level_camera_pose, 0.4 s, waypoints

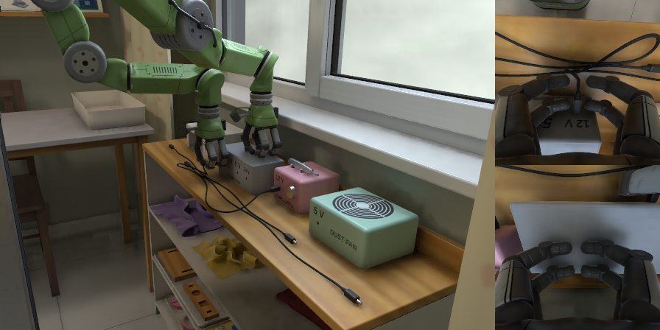R 39 358 1102, 1 100 1, -51 0 86, 9, tips 18 -14 126, 18 12 126, -18 12 127, -18 -12 127. L -101 404 1146, 3 100 2, -50 0 87, 19, tips 18 18 131, 18 -18 130, -18 -18 131, -18 17 131. Base. Camera 436, 0 33 94, 100 -1 0
R510589525501600501449500586009t500500500i500500500m500500500r500500500 L475601536503600502450500587019t500500500i500500500m500500500r500500500 B500500500

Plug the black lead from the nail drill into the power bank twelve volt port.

R512586511500600500456500590019t500496504i500505504m500506504r500494504 L472593538502600502440500580021t500501500i500499500
